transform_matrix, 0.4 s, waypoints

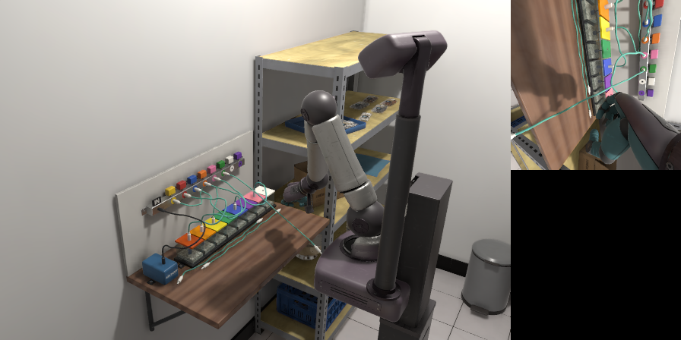R 421 -241 996, 9 -63 -77, 95 30 -13, 11, tips 17 29 106, 18 65 108, 6 44 74, -10 40 66, -21 39 60. Base. Camera -328 1153 1854, 51 -76 -41, -83 -56 0
matrix: -0.314 0.945 0.091 0.421 0.713 0.298 -0.635 -0.241 -0.627 -0.134 -0.767 0.996; gripper: 0.011; thumb: 0.017 0.029 0.106; index: 0.018 0.065 0.108; middle: 0.006 0.044 0.074; ring: -0.010 0.040 0.066; little: -0.021 0.039 0.060
base: 0.000 0.000 0.000

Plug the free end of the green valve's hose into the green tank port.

matrix: -0.677 0.679 0.283 0.362 0.378 0.651 -0.658 -0.255 -0.631 -0.339 -0.698 0.947; index: 0.018 0.066 0.108
